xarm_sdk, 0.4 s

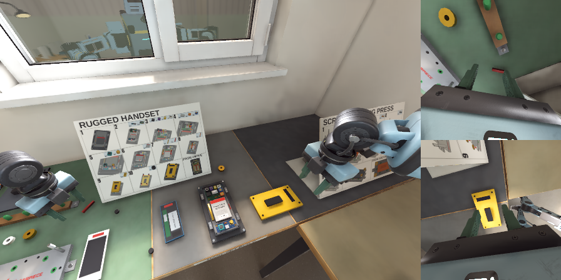R 433 -324 137, 0 0 -100, -97 -25 0, 48. L 435 440 47, 1 0 -100, 92 -39 1, 55. Base. Head -3 41. Camera 189 -4 537, 75 -4 -66, -5 -100 0
right.set_servo_cartesian([432.6, -324.2, 136.6, -179.7, 0.1, -75.4])
right.set_gripper_position(369)
left.set_servo_cartesian([434.5, 439.9, 46.9, 179.6, -0.1, 67.0])
left.set_gripper_position(424)
base.move(0.0, 0.0, 0.0)
head.move(-2.9, 41.2)

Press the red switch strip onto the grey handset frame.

right.set_servo_cartesian([433.6, -324.5, 135.9, -179.8, 0.1, -75.4])
left.set_servo_cartesian([457.2, 424.2, 22.0, 179.8, -0.1, 66.6])
base.move(0.1, 0.0, 0.0)
